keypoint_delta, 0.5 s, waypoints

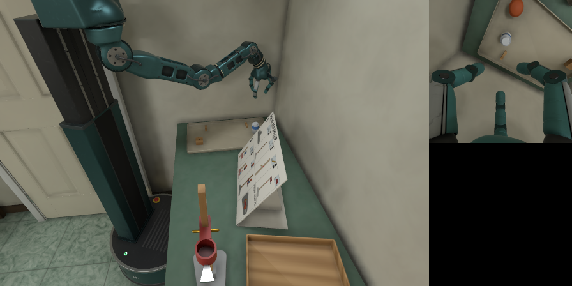R 207 534 1130, -2 98 18, -100 0 -9, 63, tips 0 -40 152, 34 20 153, -34 20 152. Base. Camera 1517, -2 61 79, 100 4 0

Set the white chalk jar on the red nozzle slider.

R500621500496499500505499501t500500500i500500500m500500500
